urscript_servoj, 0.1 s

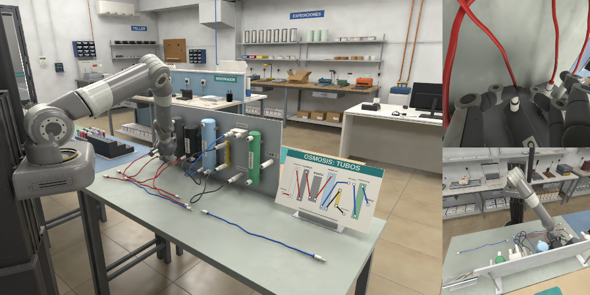R joints -17 65 38 92 -59 15 -36, 496 547 79, 8 50 -86, -44 79 42, 0, tips 0 -12 158, 30 95 176, 0 8 161, -30 107 171. Torso joints 928. Base. Camera 224 -1013 670, 34 89 -31, 93 -36 -1
servoj([-0.3032, 1.1396, 0.6614, 1.6028, -1.0324, 0.2541, -0.6367])
rq_move(255)
set_thumb([0.000, -0.012, 0.158])
set_index([0.030, 0.095, 0.176])
set_middle([0.000, 0.008, 0.161])
set_ring([-0.030, 0.107, 0.171])
set_torso([0.928])
set_base([0.000, 0.000, 0.0000])

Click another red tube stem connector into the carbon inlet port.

servoj([-0.2894, 1.1755, 0.6929, 1.5409, -1.0363, 0.2946, -0.6924])
set_thumb([0.000, 0.003, 0.148])
set_middle([0.000, -0.017, 0.144])
set_ring([-0.030, 0.108, 0.171])
set_base([0.000, 0.000, -0.0005])
